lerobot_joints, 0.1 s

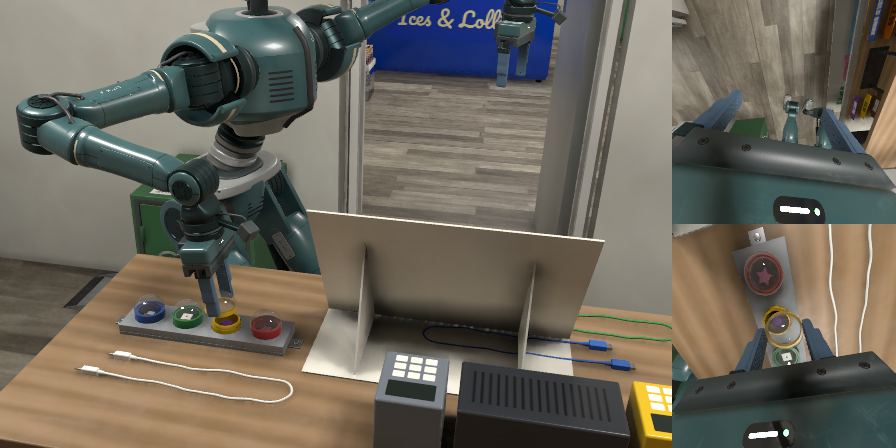R joints 98 105 -108 114 -95 73 -10, 315 -493 857, 13 4 -99, 34 -94 1, 50. L joints 126 45 -113 82 -66 98 -147, 500 290 1095, 0 0 -100, 0 -100 0, 110. Torso joints 350. Base. Camera 1024 -1256 1492, -48 76 -43, 84 54 1
{"right_j1.pos": 98.0, "right_j2.pos": 104.6, "right_j3.pos": -108.3, "right_j4.pos": 113.8, "right_j5.pos": -95.1, "right_j6.pos": 73.1, "right_j7.pos": -10.3, "right_grip.pos": 45, "left_j1.pos": 126.0, "left_j2.pos": 45.3, "left_j3.pos": -112.6, "left_j4.pos": 81.8, "left_j5.pos": -66.3, "left_j6.pos": 97.7, "left_j7.pos": -146.8, "left_grip.pos": 100, "t1.pos": 350.5, "forward.pos": 0.0, "left.pos": 0.0, "turn_left.pos": 0.0}

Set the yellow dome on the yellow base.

{"right_j1.pos": 96.3, "right_j2.pos": 103.3, "right_j3.pos": -110.4, "right_j4.pos": 114.5, "right_j5.pos": -96.1, "right_j6.pos": 69.5, "right_j7.pos": -8.3, "right_grip.pos": 43, "left_j1.pos": 126.0, "left_j2.pos": 45.3, "left_j3.pos": -112.5, "left_j4.pos": 81.8, "left_j5.pos": -66.3, "left_j6.pos": 97.7, "left_j7.pos": -146.8, "left_grip.pos": 100, "t1.pos": 350.5, "forward.pos": 0.0, "left.pos": 0.0, "turn_left.pos": 0.0}
